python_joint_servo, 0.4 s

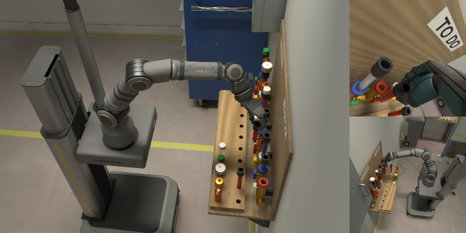R joints 17 26 30 78 -51 60 69, 599 -28 269, 4 -5 -100, 75 -66 7, 20, tips 13 23 104, 20 56 106, 6 55 105. Torso joints 452. Base. Camera 516 -925 1348, -15 64 -76, 99 15 -7
arm.servo_j([0.292, 0.451, 0.527, 1.369, -0.897, 1.039, 1.207])
arm.gripper.move(0.020)
arm.move_thumb(0.013, 0.023, 0.104)
arm.move_index(0.020, 0.056, 0.106)
arm.move_middle(0.006, 0.055, 0.105)
torso.move(0.452)
base.move(0.000, 0.000, 0.000)

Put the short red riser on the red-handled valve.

arm.servo_j([0.241, 0.593, 0.504, 1.161, -0.921, 1.084, 1.153])
arm.gripper.move(0.005)
arm.move_thumb(0.014, 0.038, 0.100)
arm.move_index(0.019, 0.048, 0.104)
arm.move_middle(0.005, 0.049, 0.103)
